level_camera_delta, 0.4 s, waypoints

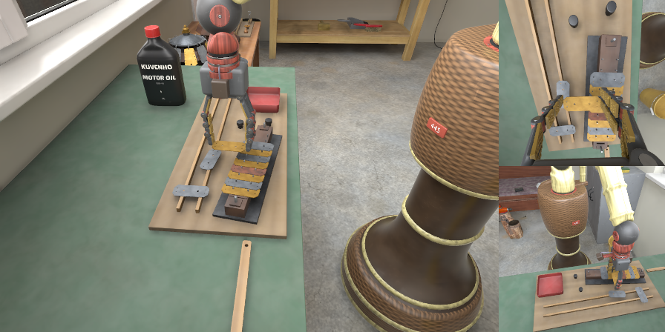R -55 418 589, 1 100 -3, 98 -1 -18, 79. Camera 504, -1 65 76, 100 2 0

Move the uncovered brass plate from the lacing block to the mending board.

R434519450503492501496
